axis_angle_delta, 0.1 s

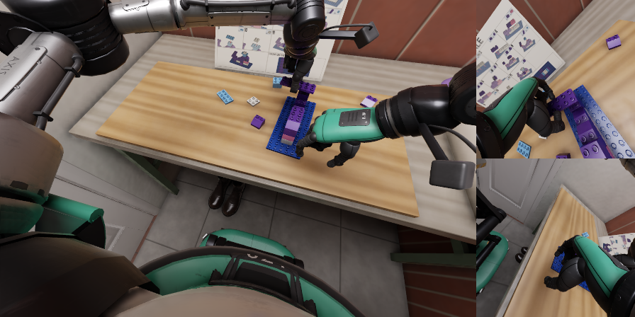R 355 -87 94, 1 0 -100, 15 99 1, 33, tips 15 14 125, 15 80 125, 6 43 74, -10 40 66, -21 39 60. L 575 -24 100, -6 2 -100, -98 17 6, 15, tips 17 -26 107, 17 -68 108, 6 -45 63, -10 -43 56, -22 -42 51. Base. Camera 141 19 421, 46 16 -87, 25 -97 -4

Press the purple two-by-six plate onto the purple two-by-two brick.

right position: 0.0 0.0 0.0; gripper: 3.3; index: 0.0 0.1 0.0; middle: 0.0 0.0 0.0; ring: 0.0 -0.1 -0.1; little: 0.0 0.0 0.0
left position: 1.1 -2.2 -0.4; rotation: -0.45 -0.26 0.85 0.9; gripper: 0.0; thumb: 0.0 -0.7 -0.3; index: 0.1 0.7 -0.3; middle: 0.0 0.0 0.0; ring: 0.0 0.0 0.0; little: 0.0 0.1 0.1
base: 0.0 0.0 0.0
